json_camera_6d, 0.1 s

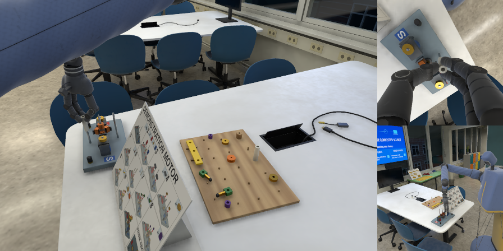R -394 -33 947, -7 81 58, -95 -23 22, 1, tips 0 -12 176, 15 10 177, -15 13 178. Base. Camera 650, -1 -83 -56
{"arm": {"position": [-0.394, -0.033, 0.947], "rotation": [-0.310, 0.537, -0.785, -0.948, -0.232, 0.217], "gripper": 0.001, "thumb": [0.000, -0.012, 0.176], "index": [0.015, 0.010, 0.177], "middle": [-0.015, 0.013, 0.178]}, "base": [0.000, 0.000, 0.000]}

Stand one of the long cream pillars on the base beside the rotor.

{"arm": {"position": [-0.394, -0.009, 0.964], "rotation": [-0.310, 0.534, -0.787, -0.949, -0.229, 0.218], "gripper": 0.000, "thumb": [0.000, 0.000, 0.171], "index": [0.015, 0.005, 0.175], "middle": [-0.015, -0.001, 0.172]}, "base": [0.000, 0.000, 0.000]}
